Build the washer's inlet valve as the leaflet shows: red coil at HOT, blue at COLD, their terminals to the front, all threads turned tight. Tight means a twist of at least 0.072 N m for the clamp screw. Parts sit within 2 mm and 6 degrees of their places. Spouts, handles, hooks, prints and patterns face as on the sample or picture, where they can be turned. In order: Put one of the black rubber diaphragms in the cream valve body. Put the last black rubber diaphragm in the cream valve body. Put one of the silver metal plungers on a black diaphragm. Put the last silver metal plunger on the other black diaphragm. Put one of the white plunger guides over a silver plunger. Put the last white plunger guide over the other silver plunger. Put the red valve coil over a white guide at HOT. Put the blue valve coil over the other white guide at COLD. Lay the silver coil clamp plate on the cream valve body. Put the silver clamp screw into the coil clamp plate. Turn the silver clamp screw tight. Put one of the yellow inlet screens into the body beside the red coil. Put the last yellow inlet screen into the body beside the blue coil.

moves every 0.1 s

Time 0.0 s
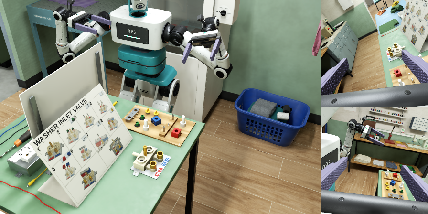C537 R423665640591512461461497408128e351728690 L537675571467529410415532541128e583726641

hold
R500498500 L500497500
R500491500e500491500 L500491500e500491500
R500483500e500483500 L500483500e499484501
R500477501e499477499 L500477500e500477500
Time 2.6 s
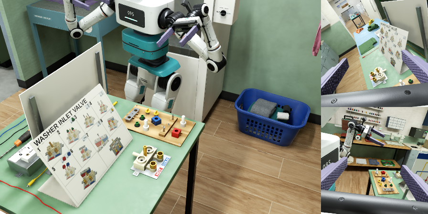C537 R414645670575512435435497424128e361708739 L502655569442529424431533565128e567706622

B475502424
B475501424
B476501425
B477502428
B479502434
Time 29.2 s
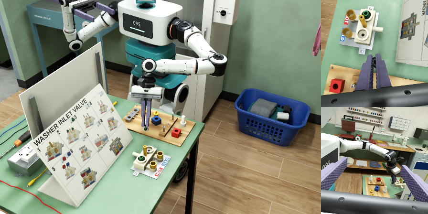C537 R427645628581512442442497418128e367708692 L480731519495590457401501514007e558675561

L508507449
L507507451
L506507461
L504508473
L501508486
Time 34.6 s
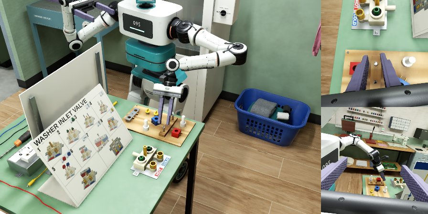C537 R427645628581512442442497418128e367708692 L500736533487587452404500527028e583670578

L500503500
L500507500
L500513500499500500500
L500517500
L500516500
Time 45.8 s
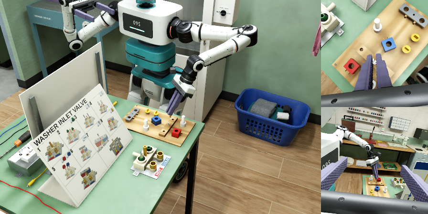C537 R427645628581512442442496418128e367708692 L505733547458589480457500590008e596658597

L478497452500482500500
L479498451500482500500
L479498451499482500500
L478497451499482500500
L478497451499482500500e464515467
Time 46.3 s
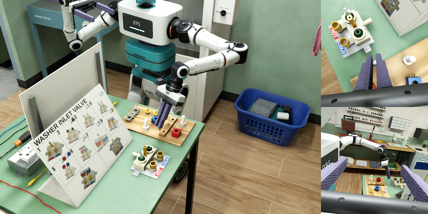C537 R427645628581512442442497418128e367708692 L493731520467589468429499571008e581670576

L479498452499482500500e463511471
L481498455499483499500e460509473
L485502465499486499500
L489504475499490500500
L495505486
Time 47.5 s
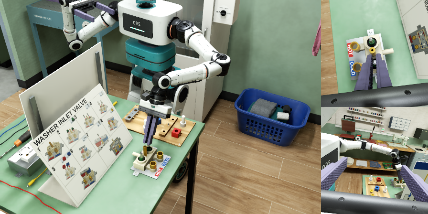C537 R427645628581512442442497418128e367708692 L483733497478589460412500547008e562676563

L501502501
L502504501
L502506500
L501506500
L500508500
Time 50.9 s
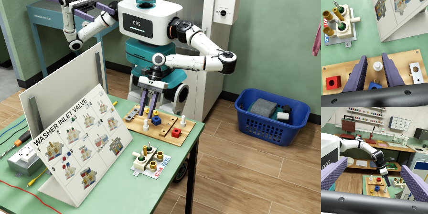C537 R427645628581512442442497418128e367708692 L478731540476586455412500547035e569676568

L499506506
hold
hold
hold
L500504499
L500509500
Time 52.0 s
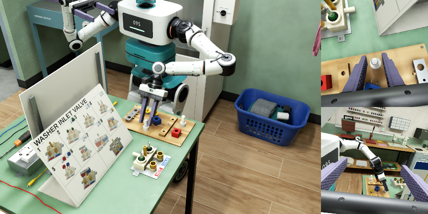C537 R427645628581512442442497418128e367708692 L478744541476586456412500547035e569678568

L500507500
L500503500
hold
hold
L500500500500500500474
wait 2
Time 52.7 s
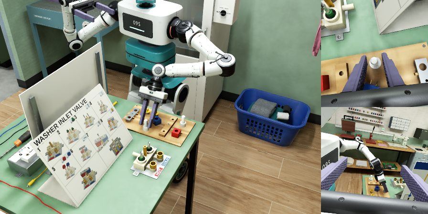C537 R427645628581512442442497418128e367708692 L478746541476586456412500547035e569679568

hold
hold
hold
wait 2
L500494499500500500490
L500487496
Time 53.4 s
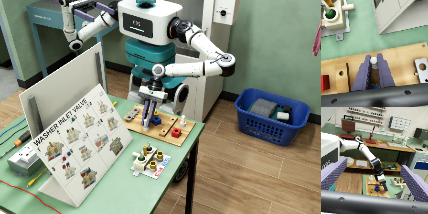C537 R427645628581512442442497418128e367708692 L478745541476586456412499547015e569679568

L500480485
L499477473
L498477461500501500500
L497480453
L497481449
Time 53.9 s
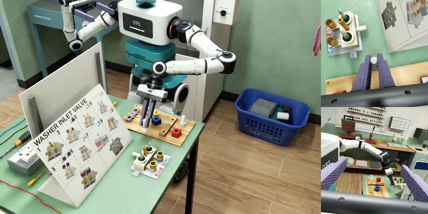C537 R427645628581512442442497418128e367708692 L477733524475586456412499548015e568675567

L498481448
L498481449
L498481449
L498482450
L498485452499500499500
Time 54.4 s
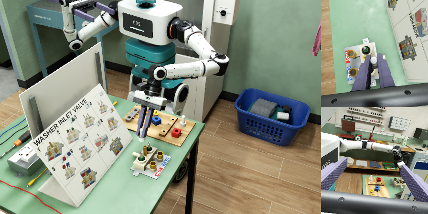C537 R427645628581512442442497418128e367708692 L476723495475587457413499548015e558675561

L499496462
L499507474e486499495
L500515486
L500519495
L500517500
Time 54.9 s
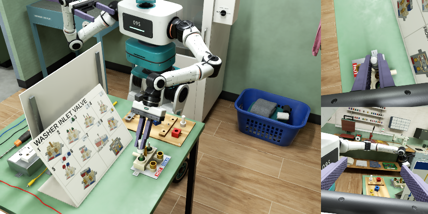C537 R427645628581512442442497418128e367708692 L476727483476586456413500548015e551675559

L500510500
L501506501
L500503500
L500501500
hold
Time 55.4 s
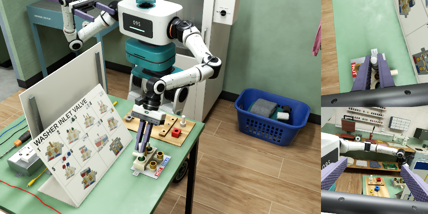C537 R427645628581512442442497418128e367708692 L476730483476586456412500548015e551677559

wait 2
L500501500
L501503500
L501505500
L500507500
L500508500
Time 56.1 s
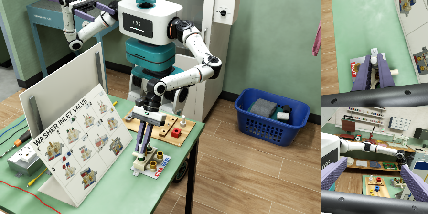C537 R427645628581512442442497418128e367708692 L476732483476586456412500548015e551677559

L500508500
L500506500
L500505500
hold
hold
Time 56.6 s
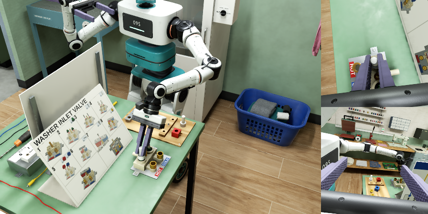C537 R427645628581512442442497418128e367708692 L476735483476586456412500548015e551678560

hold
L500502500
L500504500
L501504500
hold
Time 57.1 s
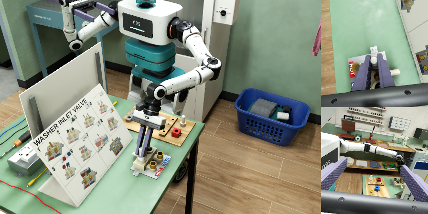C537 R427645628581512442442497418128e367708692 L476736483476586456412500548015e551679560

L500501500
L498501500
L499501501
hold
L501502501
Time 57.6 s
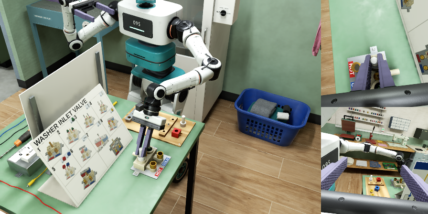C537 R427645628581512442442497418128e367708692 L476737483476586456412500548015e551679560

L500504500
L500504499
L500503499
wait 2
L500501500
L500500500500500500510
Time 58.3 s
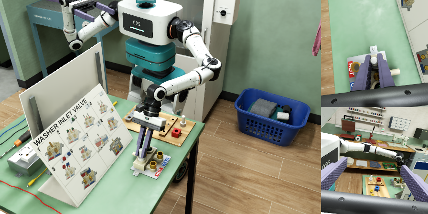C537 R427645628581512442442497418128e367708692 L476738483476586456412500548015e551679560

L500500500500500500509
hold
hold
L500498499
L499493499
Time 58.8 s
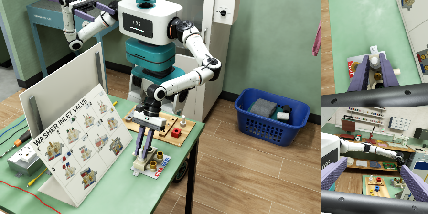C537 R427645628581512442442497418128e367708692 L476737483476586456412500548024e551679560

L499486500500500500512
L500476501
L502469502
L506471508501502500500
L512479517501503500500
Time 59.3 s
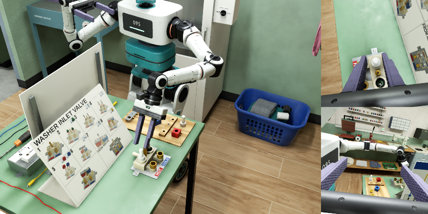C537 R427645628581512442442497418128e367708692 L478724486475587457413500550036e553675560

L520490528501505500500
L526500536501507500500
L529505540501507500500
L529506542501508500500
L529507542501508499500
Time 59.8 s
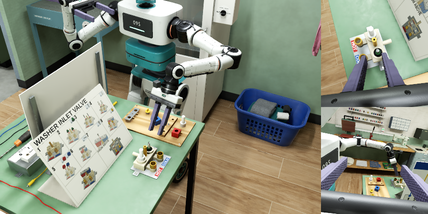C537 R427645628581512442442497418128e367708692 L493724506470587460421500561036e574672571

L529507542501508499500
L529507542502508499500
L529507542502508500500
L529507542502508500500e530483540
L530506542501508499500e526484543
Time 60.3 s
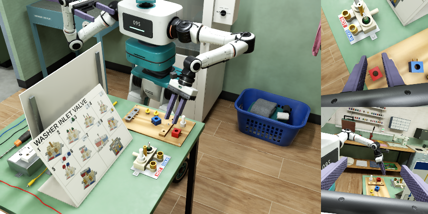C537 R427645628581512442442497418128e367708692 L509727530465588466430500572036e593662591

L529506542501508499500e522482545
L528507541502507499500e518481545
L524508534501506500500e512484540
L518509526501505500500e508489530
L511508515
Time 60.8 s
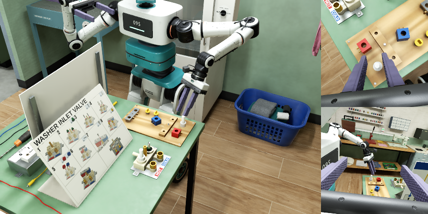C537 R427645628581512442442497418128e367708692 L521731548463588471439500579036e602653614

L504506506501501499500
L502504502
hold
hold
hold
L499504499
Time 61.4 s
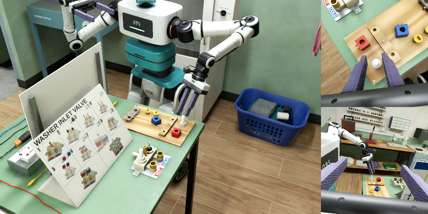C537 R427645628581512442442497418128e367708692 L522733549463589472439500579036e602653615

L499509500500500501500
L500516500
L500521500499500500500
L500522500
L500519500
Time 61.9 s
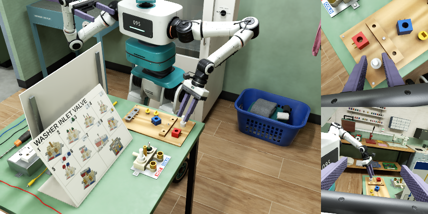C537 R427645628581512442442497418128e367708692 L522742549463588471439500579036e601653612

L500513500
L500507500
hold
hold
L500500500500500500474
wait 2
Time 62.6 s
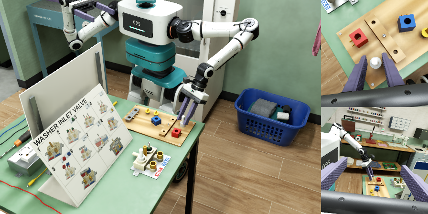C537 R427645628581512442442497418128e367708692 L522746549463588471439500579036e601654610

hold
hold
hold
hold
hold
L500494500500500500490
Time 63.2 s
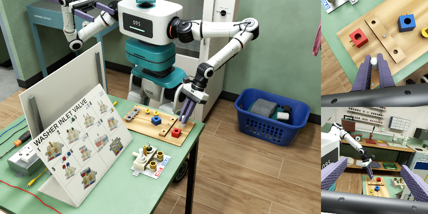C537 R427645628581512442442497418128e367708692 L522745549463588471439500579015e601654610

L499487499
L495480494500499500500
L490475487500497500500
L482478476500494500500e494514478
L475484467500492500500
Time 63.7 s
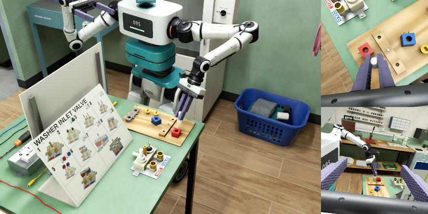C537 R427645628581512442442496418128e367708692 L516734541465588469434500575015e600656606

L471486461500491500500
L470487460500490500500
L470488460499490500500
L470488460499491500500
L470488460499491500500
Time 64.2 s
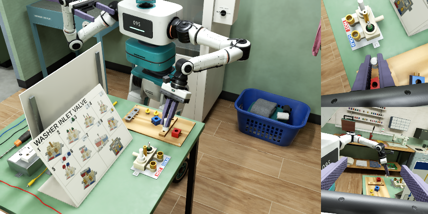C537 R427645628581512442442496418128e367708692 L499727519471589464422500563015e587667582

L470488460499490500500
L470488461499490500500e460511467
L471490463499491500500e461506472
L477497469499493500500
L484505477499495500500
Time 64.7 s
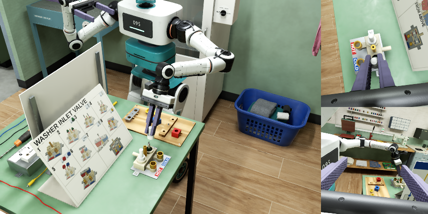C537 R427645628581512442442497418128e367708692 L484723499477589460413500549015e566672565

L491512487499497500500
L497515495
L500512499
L501508500
L500505501
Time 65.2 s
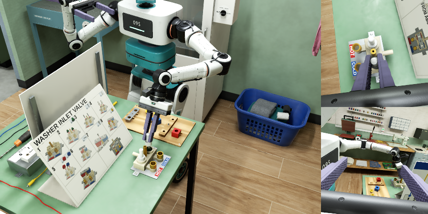C537 R427645628581512442442497418128e367708692 L483729497478588459412500547015e562675563

L500503500
L500501500
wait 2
L500501500
L500503500
L501505500
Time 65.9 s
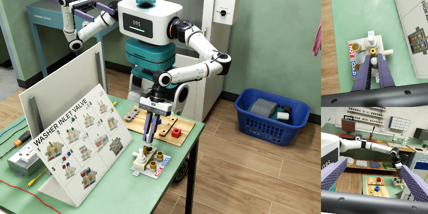C537 R427645628581512442442497418128e367708692 L483731497478588459412500548015e562675564

L501507500
L500508501
L500508501
L500507500
L500505500
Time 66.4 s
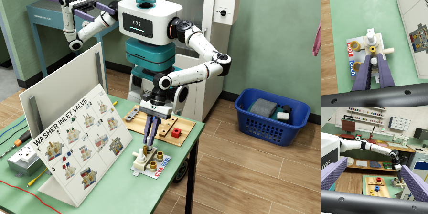C537 R427645628581512442442497418128e367708692 L483735497478588459412500548015e563676564

hold
hold
L500500500
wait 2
L500502500
L500504500
